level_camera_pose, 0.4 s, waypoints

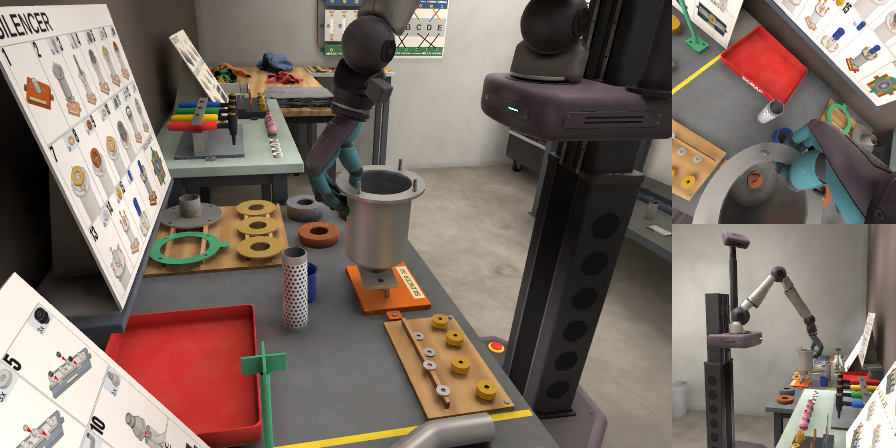R 27 288 691, 38 92 8, -90 39 -19, 0, tips 15 43 122, 21 56 125, 3 55 125, -12 50 122, -28 52 109. Base. Camera 469, 1 42 91, 100 -2 0
R507572423538592508410539481000t500500500i500500500m500500500r500500500l500500500 B500500500

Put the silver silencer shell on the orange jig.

R509571430540591508411541482000t507537476i497474486m503482490
